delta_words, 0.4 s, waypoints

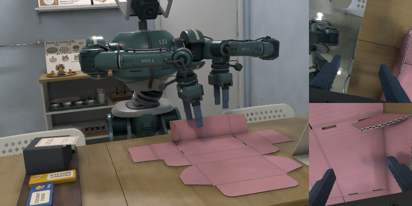R 112 308 1128, 14 99 3, -24 0 97, 88. L 238 302 1321, 0 100 0, 23 0 -97, 64. Base. Camera 398, -1 21 98, 100 6 0

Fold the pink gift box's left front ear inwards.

R right 25 down 45 near 16 cw 1 L right 20 down 35 near 10 tipaway 0 B500500500
